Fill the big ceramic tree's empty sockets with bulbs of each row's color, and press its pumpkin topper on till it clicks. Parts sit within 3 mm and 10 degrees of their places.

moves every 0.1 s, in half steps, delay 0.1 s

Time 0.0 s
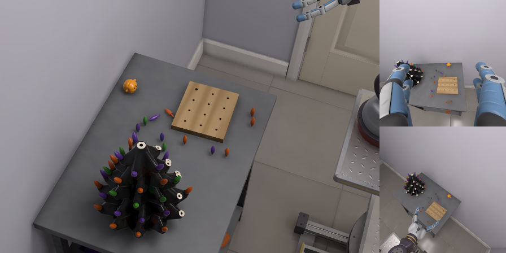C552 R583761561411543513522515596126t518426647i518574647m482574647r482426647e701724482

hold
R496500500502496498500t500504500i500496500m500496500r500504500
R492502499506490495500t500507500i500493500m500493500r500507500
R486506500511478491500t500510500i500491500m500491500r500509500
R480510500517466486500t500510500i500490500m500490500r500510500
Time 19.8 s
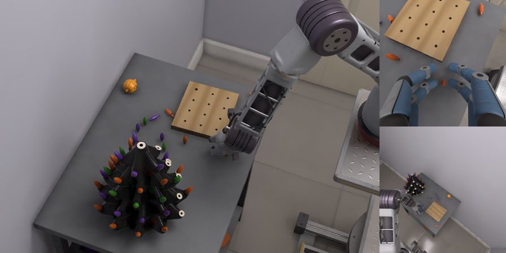C552 R543875525493587550599500514020t518482647i518518647m482518646r482482646e585735507

Rt500506500i500495500m500495500r500504500
Rt500506500i500495500m500495500r500504500
Rt500506500i500495500m500495500r500504500
Rt500506500i500495500m500495500r500505500
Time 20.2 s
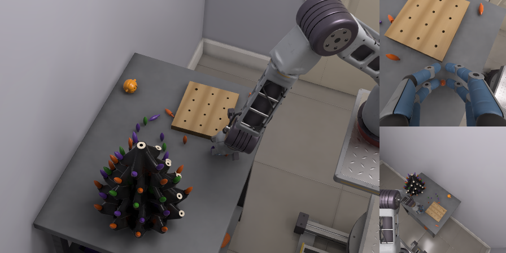C552 R543875525493587550599500514006t518490647i518512647m482513647r482486647e585735507

Rt500505500i500495500m500500499r500499500
R500494500i500495500r500499500
R500484500t500503498i500496498m500494498r500506498
R500466500i500495497m500492498r500508497
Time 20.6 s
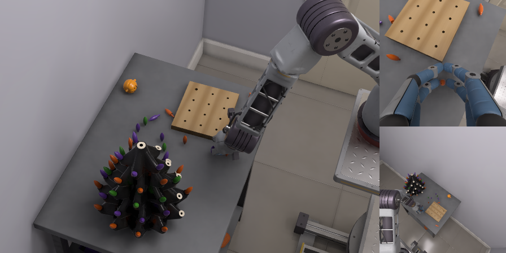C552 R543874525493587550599500514000t518495647i518508648m482513646r482485647e585734507

R498448500t500503498
R488436497496504500500r500507498
R471436493492510501500
R448446488486516502500
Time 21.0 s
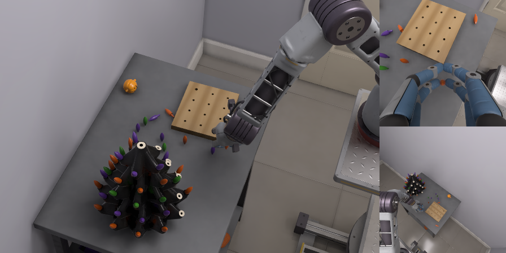C552 R541863525494587548599500513000t518495646i518508646m482512647r482487647e591728509

R424454486480522502500
R408464490474526503500
R403472495470526503500
R403482499468522506500
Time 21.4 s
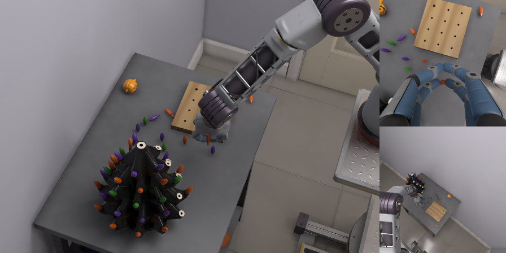C552 R526855522499593535600502497000t518495646i518508646m482512647r482487647e591727514

R403486499467520508500
R407490500467518508500
R416492501469518508500
R432500500473514507500
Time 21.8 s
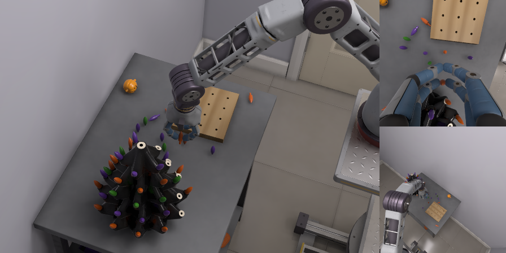C552 R507852521498599514598504482000t518495646i518508646m482512647r482487647e584732521

R447512494481508506500
R464528486488504503500
R480536480494502503500i500497499
R490534481
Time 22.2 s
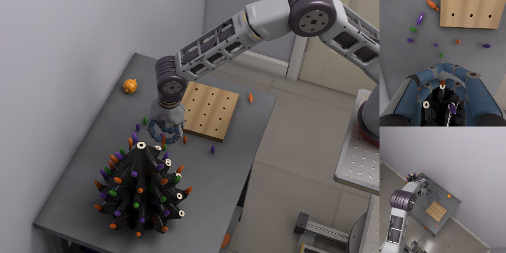C552 R497855519496600502597504476000t518495646i518508646m482512647r482487647e578738525

R496524486
R497514492i500496498
hold
hold
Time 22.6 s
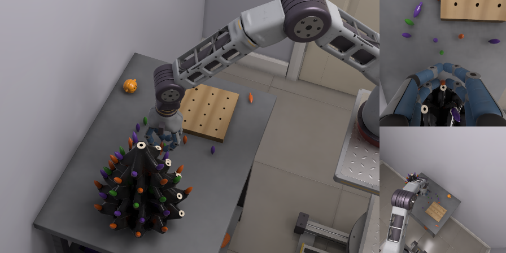C552 R496860517495600502597505476000t518495646i518508646m482512647r482487647e575741523

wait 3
R500498498
R499498494t500502499
R499496490
R497496488i500497499
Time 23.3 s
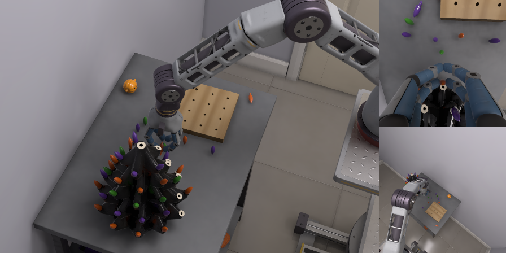C552 R496859516495600502597505476000t518495646i518508646m482512647r482487647e575741523

R497496488
R497498488
R497498488
R497498490
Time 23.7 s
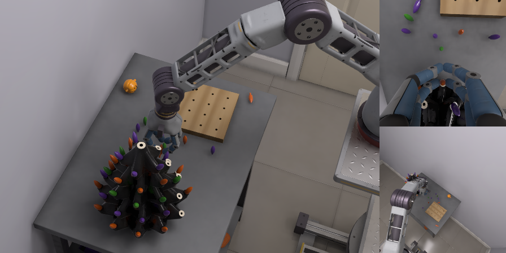C552 R496859514495600502597505476000t518495646i518508646m482512647r482487647e575741522

R497500492
R497502494
R500504496
R500506496
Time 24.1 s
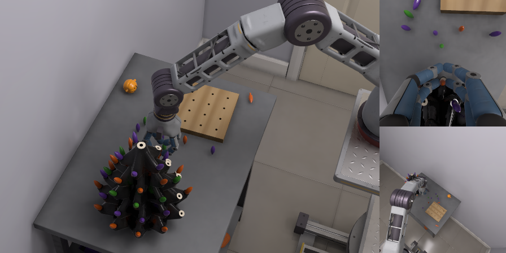C552 R495859512495600502597505476000t518495646i518508646m482512647r482487647e575742521

hold
R498506496
R500504498
R500506496
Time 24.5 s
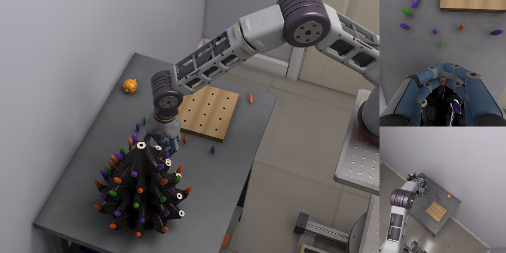C552 R495860512495600502597505476000t518495646i518508646m482512647r482487647e575742521

R500506496
R498508496
R498506496
R498506496
